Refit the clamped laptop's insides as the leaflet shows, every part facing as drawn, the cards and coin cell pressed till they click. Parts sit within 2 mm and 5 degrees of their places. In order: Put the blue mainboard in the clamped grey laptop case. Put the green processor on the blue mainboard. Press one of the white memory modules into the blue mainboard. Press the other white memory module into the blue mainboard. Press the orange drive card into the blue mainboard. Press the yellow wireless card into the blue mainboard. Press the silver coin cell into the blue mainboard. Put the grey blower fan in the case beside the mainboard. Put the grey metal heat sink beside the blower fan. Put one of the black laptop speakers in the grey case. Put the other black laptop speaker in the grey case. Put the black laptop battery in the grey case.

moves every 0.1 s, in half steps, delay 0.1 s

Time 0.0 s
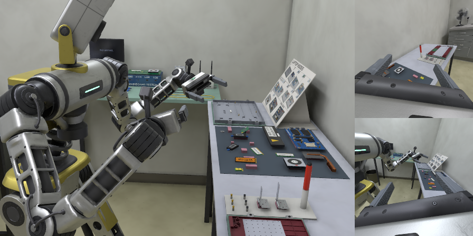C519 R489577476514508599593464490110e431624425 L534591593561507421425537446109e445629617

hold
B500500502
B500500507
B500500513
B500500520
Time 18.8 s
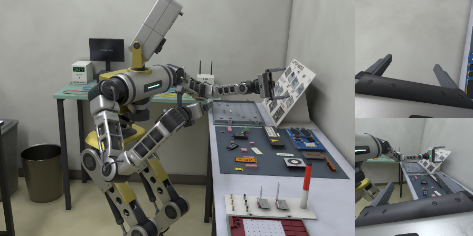C519 R516602577538508592587464467110e447649541 L617594651566470431516595475109e531630736

L435420434512502427500e538490475
L424424434514502423500e538488475
L409432434514502421500e538484475
L394442431513506418500e538480475
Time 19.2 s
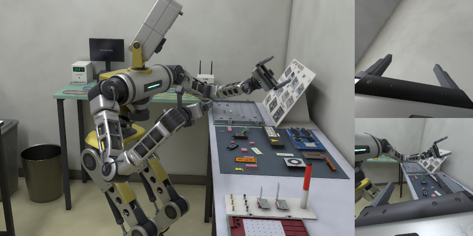C519 R516602577538508592587464467110e447648542 L603575636540445426568571483109e539629729

L384458432515508414500e538476475
L379476433516510413500e537470476
L378496438517512411500e534470477
L380516443520512410500e531468477
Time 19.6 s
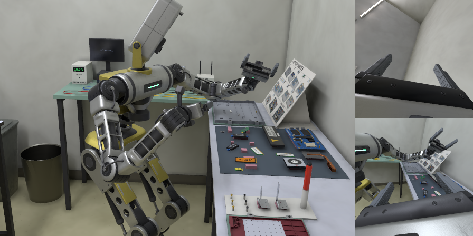C519 R516602577538508592587464467110e447649542 L579565621498441420597519484109e547625724

L386538447522512412500
L400558456525514411500
L416574464527514410500
L438588471529512411500
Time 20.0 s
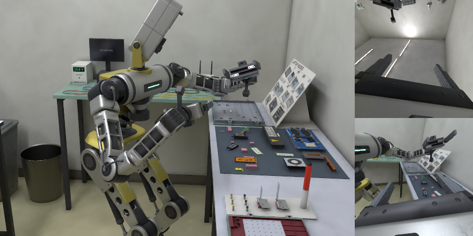C519 R516602577538508592587464467110e447648542 L555572610458469415587458473109e554617719

L460598481531510413500
L482604491533510416500e517456489
L500604500537510421500e516454487
L515604507542508427500e514458485
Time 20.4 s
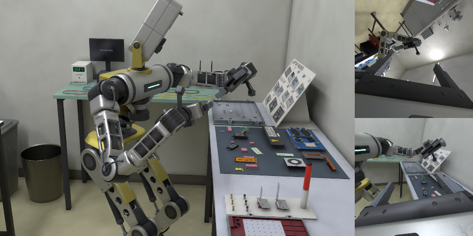C519 R516602577538508592587464467110e447649542 L545592606447520418543423453109e558608716

L525600514545504434500e513460484
L537594520545500438500e510462488
L549582527544496440500e509460487
L560566532543492442500e510464485
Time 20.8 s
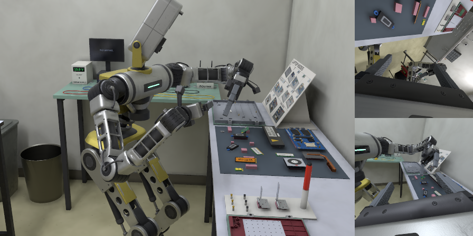C519 R516602577538508592587464467110e447648542 L550614608466567434502431428109e561600713

L570548536539490444500e505462484
L573532538535488446500e504466486
L575516539532486447500e502462489
L575502539528484449500e501466491
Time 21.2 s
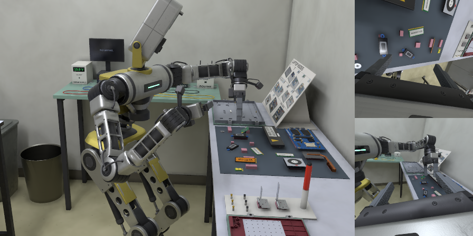C519 R516601577538508592587464467110e447648542 L564625616503590457484458411109e562592710

L572490540524484451500e499468494
L566482538522486455500e499472494
L561474535518486457500e497468498
L553470532515486462500e497474498
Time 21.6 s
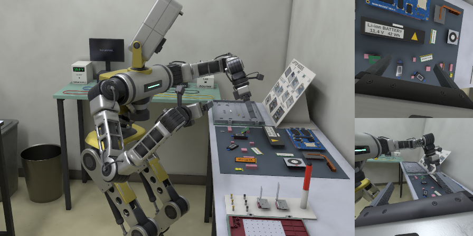C519 R516601577538508592587464467110e447648542 L578625623536590474483479404109e562585709

L545466529513486465500e497478501
L540468526511488469500e497480498
L534468522509490472500e497480498
L526472519505490477500e497484498
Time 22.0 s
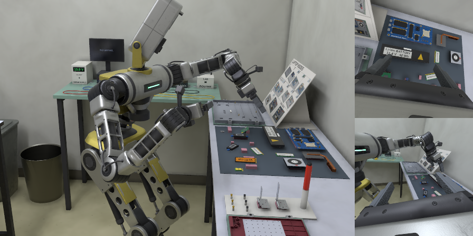C519 R516602577538508592587464467110e447649542 L590617631564576490490495401109e561580708

L519476515505492482500e497486501
L514482511504496486500
L510486507502498489500
L507494504
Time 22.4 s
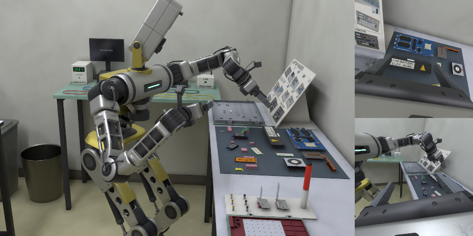C519 R516602577538508592587464467110e447648542 L594612634574567496495500400109e560577708

hold
L500500500500498500500
hold
hold
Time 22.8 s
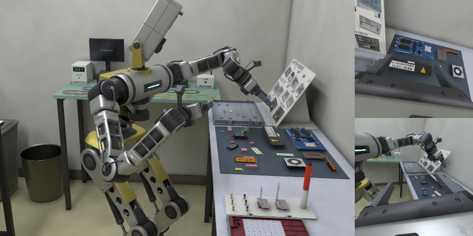C519 R516602577538508592587464467110e447648542 L595611635576565497496500400109e560577708

L519506500500500500470
L540516500500500500460
L560534499500500500460
L573552498500500500460
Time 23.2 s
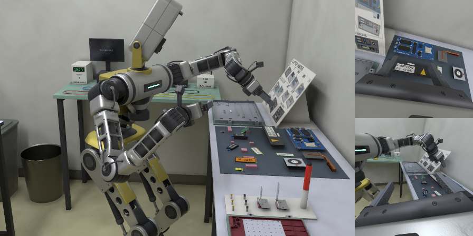C519 R516602577538508592587464467110e447648542 L599612634576565497496500400069e560578708

L578566498500502500471
L576574497e509522487
L572572496
L567566496
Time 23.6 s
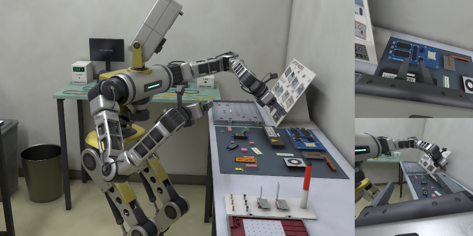C519 R516602577538508592587464467110e447648542 L615626634576565497496500400025e562583707

L562556497
L557544497
L549534498
L537528498
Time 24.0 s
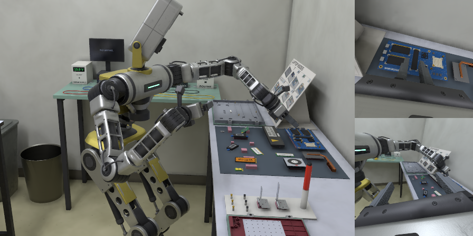C519 R516602577538508592587464467110e447648542 L629638633576565497496500400025e564588702

L524522499
L513518499
L506512499
hold
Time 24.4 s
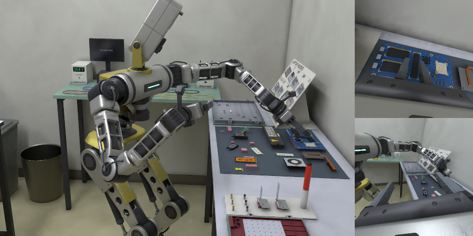C519 R516602577538508592587464467110e447648542 L635643633576565497496500400025e565590699

hold
hold
L505500496
L513504492
L515508488
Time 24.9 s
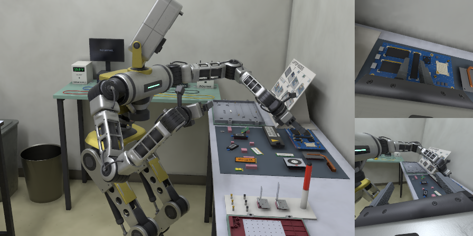C519 R516602577538508592587464467110e447648542 L635644633576565497496500400025e565591699

L514510490
L509512494
L502516497
L500514500
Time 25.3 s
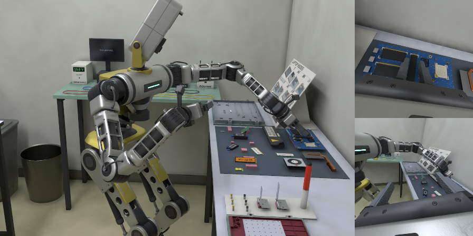C519 R516602577538508592587464467110e447648542 L638646631576565497496500400025e566592696

L500510500
L500506500
L500506500
hold
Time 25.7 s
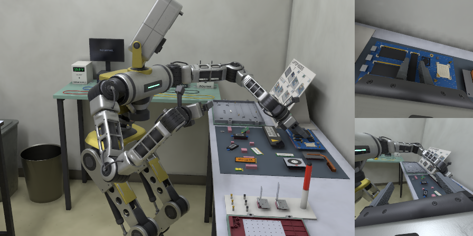C519 R516602577538508592587464467110e447648542 L638648631576565497496500400025e566593695

hold
L500502500499498502490
hold
hold
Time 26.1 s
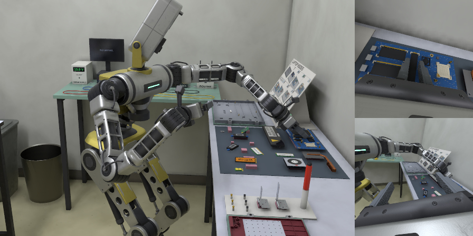C519 R516602577538508592587464467110e447648542 L638648631576565497496500400019e566593695

hold
L500502500500500500495
L500498500
L500494500
L500488500e499490502
L500482500e499486502
L498482499
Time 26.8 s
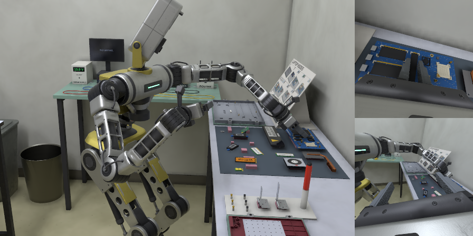C519 R516602577538508592587464467110e447649542 L638647631576565497496500400019e566592695

L500484500
L500488500
hold
hold
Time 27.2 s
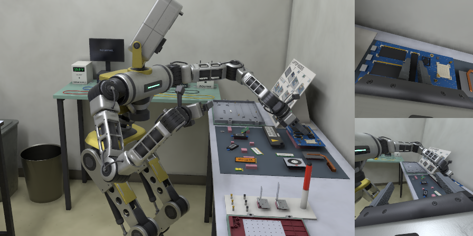C519 R516602577538508592587464467110e447648542 L638644631576565497496500400019e566591695

hold
L481494500
L458488499
L430488497
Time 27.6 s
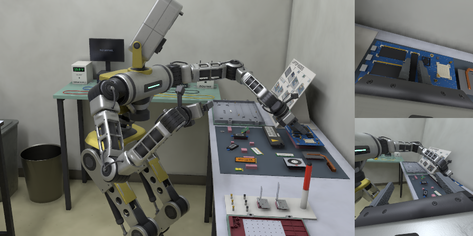C519 R516602577538508592587464467110e447649542 L635644631576565497496500400019e566590696

L407496499
L397498500e494494524
L394498505e494492520
L395498518502502501500e491496528
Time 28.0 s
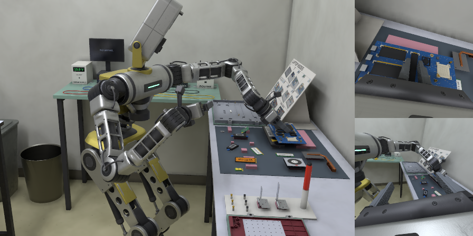C519 R516601577538508592587464467110e447648542 L616642631576565497496499400019e564589701

L399500534e488500537
L416500560e478504560
L438500581e465508582
L470500597
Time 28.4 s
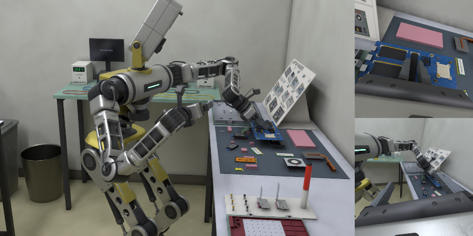C519 R516602577538508592587464467110e447648542 L596642640576565496495500400019e562589710

L499498604
L518498605
L525498605
L523496608
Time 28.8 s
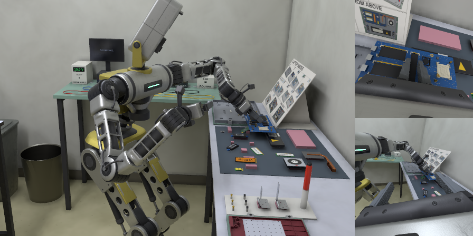C519 R516602577538508592587464467110e447648542 L596642662575565496495500400019e548593732

L515496610e390536577
L504496608
L495498607
L482498608501500498500
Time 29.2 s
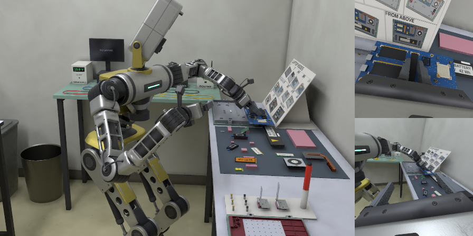C519 R516602577538508592587464467110e447649542 L599641682576565496495500400019e525600749

L475498608
L476498606e384514517
L481498607e397504507
L490498603e417490503
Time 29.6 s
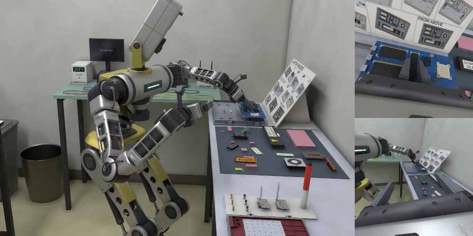C519 R516602577538508592587464467110e447649542 L595641705576565496495500400019e499604756

L498498599e441484500
L503500588e461484498
L503502576e472486499
L501510558e485492497
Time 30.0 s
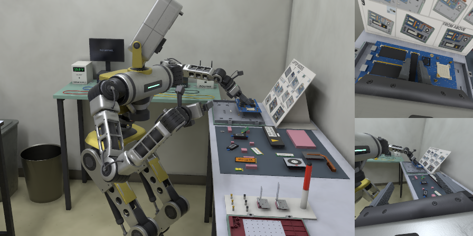C519 R516601577538508592587464467110e447648542 L594641728576565496495500400019e485602756

L502518542
L502520523
L499518509
L499510502
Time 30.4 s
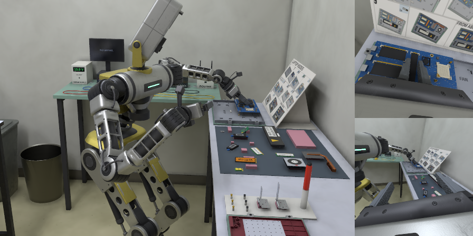C519 R516602577538508592587464467110e447648542 L594644736576565496495500400019e483601755

hold
L500502500
L500500500500502500500
hold
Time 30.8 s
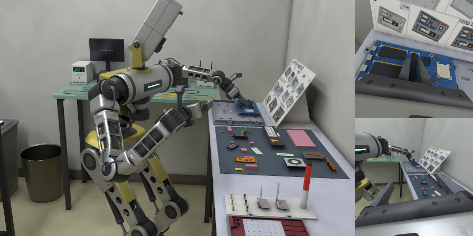C519 R516602577538508592587464467110e447648542 L594645736576565496495500400019e483601755

hold
L499502497
L499504497
L500508500
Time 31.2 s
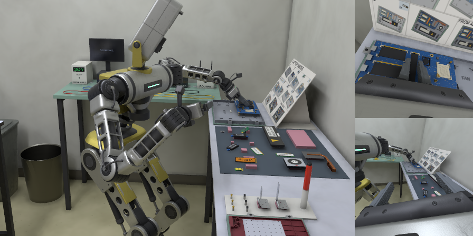C519 R516602577538508592587464467110e447648542 L594646736576565495494500400019e483601755

L500510500
L500510500
L498508499
L500508500
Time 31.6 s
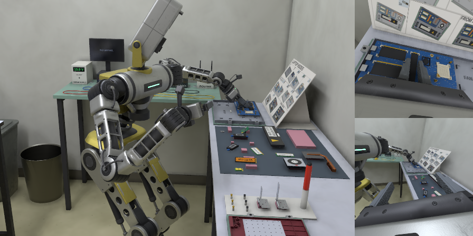C519 R516602577538508592587464467110e447648542 L594648736576565496494500400019e483601755

L500506500
L500504500
hold
hold
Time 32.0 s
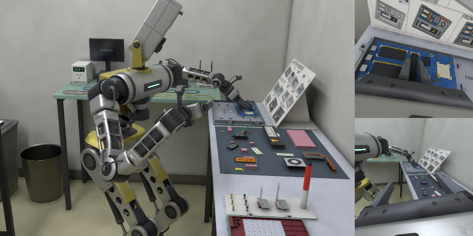C519 R516602577538508592587464467110e447648542 L594649736576565495494500400019e483602755

L500502500500500500510
hold
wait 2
L500498500
L499482497501500503500
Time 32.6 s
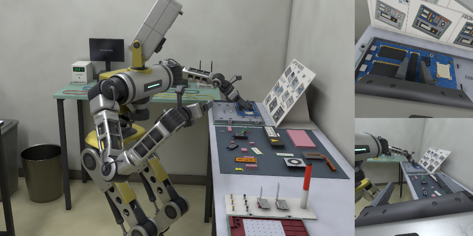C519 R516602577538508592587464467110e447648542 L594649736576564495494500400029e483602755

L498466489501500503515
L491468456499500504500
L484478425500500507500
L483488405502500508500e535510501
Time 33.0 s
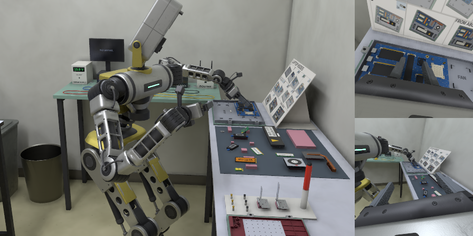C519 R516602577538508592587464467110e447648542 L593644732575566495494500400044e483600756

L484494399501500510500e548514503
L494498399501500510500
L504498398501500510500
L513500396500500512500
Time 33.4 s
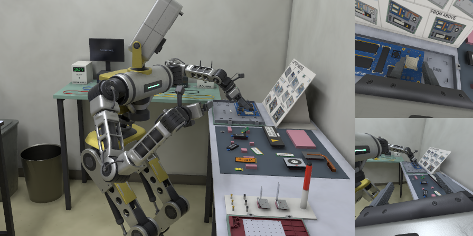C519 R516602577538508592587464467110e447649541 L590642711570571496494500400044e494602756

L514500397500500512500
L510500397501500510500
L503498397501500510500
L491498396501500510500
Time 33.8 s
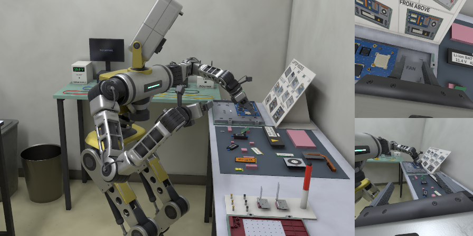C519 R516602577538508592587464467110e447649542 L592642692565576497495500400044e519599752

L482500400501500510500
L470500407500500507500
L461498417500500507500
L457500431500500507500
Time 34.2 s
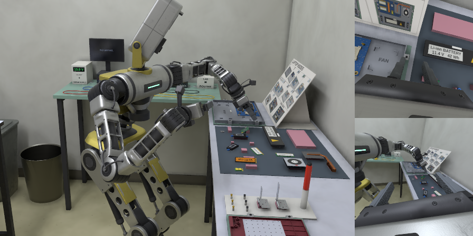C519 R516602577538508592587464467110e447649542 L589642667559581498495501400044e540595739

L458502444500500507500e546484451
L462506459
L469510470501500503500
L479516481501500503500
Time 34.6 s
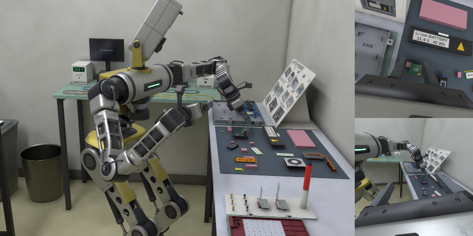C519 R516601577538508592587464467110e447648542 L580642655555583498495501400044e551592728

L489516491
L495510497
L498504499
hold
